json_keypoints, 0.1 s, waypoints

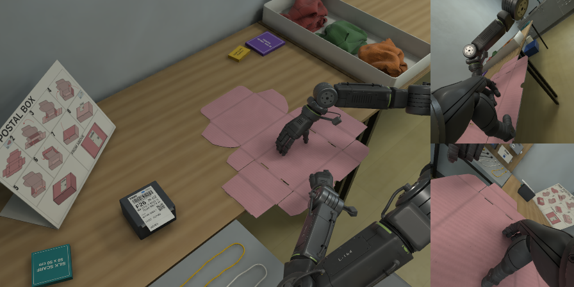R 534 7 13, 1 2 -100, 15 99 2, 81, tips 13 -11 103, 18 89 104, 4 90 105, -11 90 102, -24 88 86. L 349 96 41, 20 -25 -95, -59 74 -32, 25, tips 13 -14 90, 14 -66 91, 5 -37 63, -8 -33 56, -18 -33 50. Base. Camera -7 832 1076, 50 -44 -74, -65 -76 1
{"right": {"points": [533.1, 4.2, 132.8, 526.8, -43.2, 11.8, 541.5, 56.3, 13.9], "thumb": [12.8, -10.9, 103.1], "index": [17.8, 88.6, 104.0], "middle": [3.8, 89.6, 104.5], "ring": [-10.5, 90.0, 102.2], "little": [-23.7, 87.9, 85.7]}, "left": {"points": [325.8, 125.9, 155.1, 336.1, 112.6, 34.2, 362.5, 79.2, 48.4], "thumb": [13.3, -13.7, 90.2], "index": [13.5, -65.6, 91.0], "middle": [4.9, -36.7, 62.7], "ring": [-8.2, -33.5, 55.8], "little": [-18.2, -32.6, 50.3]}, "base": [0.0, 0.0, 0.000]}

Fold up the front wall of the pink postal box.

{"right": {"points": [534.2, 7.2, 125.6, 526.7, -43.0, 5.8, 541.5, 56.5, 5.4], "thumb": [12.5, -10.3, 103.3], "index": [17.8, 89.0, 104.3], "middle": [2.8, 89.6, 106.3], "ring": [-10.6, 89.9, 102.2], "little": [-23.7, 87.8, 85.8]}, "left": {"points": [324.1, 126.3, 106.7, 338.0, 106.9, -13.0, 362.6, 73.4, 3.7], "thumb": [13.2, -14.2, 90.1], "index": [13.4, -65.1, 91.2], "ring": [-8.3, -33.5, 55.9], "little": [-17.6, -32.5, 50.4]}, "base": [0.0, 0.4, 0.001]}
